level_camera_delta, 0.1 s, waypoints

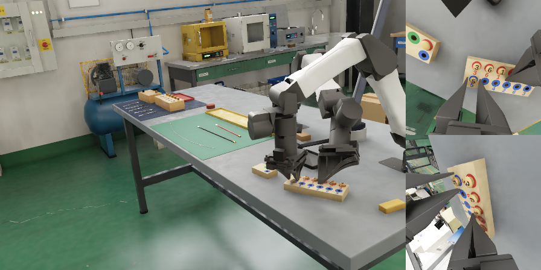R 277 465 877, -29 67 -68, 44 73 52, 0. L 209 459 903, 0 100 0, 81 0 -59, 23. Camera 493, -3 32 95, 99 11 0

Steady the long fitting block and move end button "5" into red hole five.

R500500500500499501500 L499505500500500499500
